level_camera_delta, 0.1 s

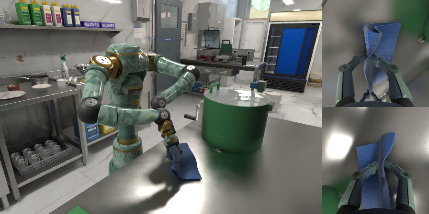R 69 434 639, 37 85 -37, -92 38 -6, 2, tips 0 3 95, 0 16 95. L 54 434 806, 36 93 -8, 93 -36 7, 3, tips 0 -3 95, 0 -17 95. Camera 495, 0 33 94, 100 -1 0

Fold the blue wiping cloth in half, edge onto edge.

R475523498501500494498t500511493i500483494 L475523498501500494497t500489493i500518493
